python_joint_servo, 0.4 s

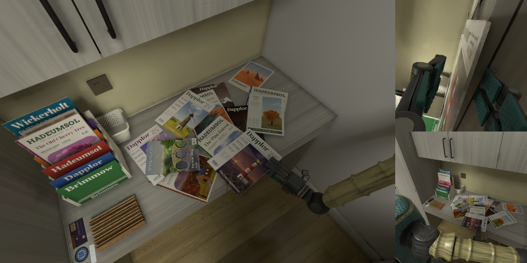R joints 67 67 44 114 105 -72 54, 576 -352 9, 96 27 0, 0 0 -100, 52. Torso joints 724. Base. Camera 340 66 909, 52 -20 -83, -46 -89 -7
arm.servo_j([1.170, 1.162, 0.773, 1.988, 1.831, -1.264, 0.936])
arm.gripper.move(0.052)
torso.move(0.724)
base.move(0.000, 0.000, 0.000)

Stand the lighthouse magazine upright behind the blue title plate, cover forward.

arm.servo_j([1.205, 1.213, 0.753, 1.940, 1.770, -1.210, 1.029])
base.move(0.000, 0.000, -0.001)
